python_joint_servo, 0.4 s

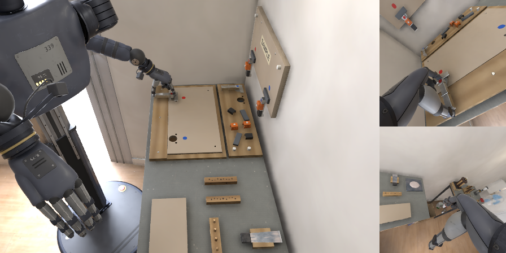R joints 81 50 -57 121 64 -100 61, 504 -192 1301, 0 0 -100, 100 0 0, 96, tips 15 -12 123, 21 106 124, 4 106 125, -13 107 122, -28 104 102. L joints -65 -1 41 120 36 -30 5, 75 474 906, 0 0 -100, -75 -66 0, 57, tips 15 2 125, 15 -96 127, 6 -44 63, -10 -43 56, -22 -42 51. Torso joints 886. Base. Camera 847 -263 1783, -44 53 -72, 77 63 -1
right.servo_j([1.417, 0.871, -0.998, 2.120, 1.112, -1.743, 1.063])
right.gripper.move(0.096)
right.move_thumb(0.015, -0.012, 0.123)
right.move_index(0.021, 0.106, 0.124)
right.move_middle(0.004, 0.106, 0.125)
right.move_ring(-0.013, 0.107, 0.122)
right.move_little(-0.028, 0.104, 0.102)
left.servo_j([-1.141, -0.021, 0.715, 2.102, 0.635, -0.531, 0.086])
left.gripper.move(0.057)
left.move_thumb(0.015, 0.002, 0.125)
left.move_index(0.015, -0.096, 0.127)
left.move_middle(0.006, -0.044, 0.063)
left.move_ring(-0.010, -0.043, 0.056)
left.move_little(-0.022, -0.042, 0.051)
torso.move(0.886)
base.move(0.000, 0.000, 0.000)

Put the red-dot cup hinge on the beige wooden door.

right.servo_j([1.419, 0.869, -0.998, 2.118, 1.112, -1.745, 1.064])
left.servo_j([-1.128, -0.018, 0.704, 2.080, 0.627, -0.518, 0.084])
left.gripper.move(0.042)
left.move_thumb(0.015, -0.014, 0.126)
left.move_index(0.015, -0.081, 0.129)
left.move_middle(0.006, -0.045, 0.063)
left.move_ring(-0.010, -0.044, 0.055)
left.move_little(-0.021, -0.042, 0.051)
